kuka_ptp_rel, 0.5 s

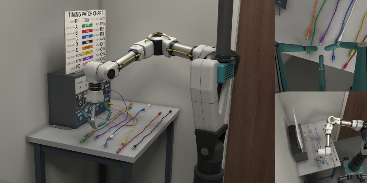R joints 100 16 -108 101 95 -73 -97, 550 42 43, 0 0 -100, -100 0 0, 24, tips 0 -18 168, 16 9 167, -16 9 167. Torso joints 361. Base. Camera -414 1269 656, 50 -83 -26, -85 -52 2

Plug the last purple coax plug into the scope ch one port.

PTP_REL {A1 -3.91, A2 1.45, A3 -2.57, A4 -0.38, A5 -4.00, A6 2.88, A7 -2.94}
GRIP(24.2)
SET_torso({t1 10.5})
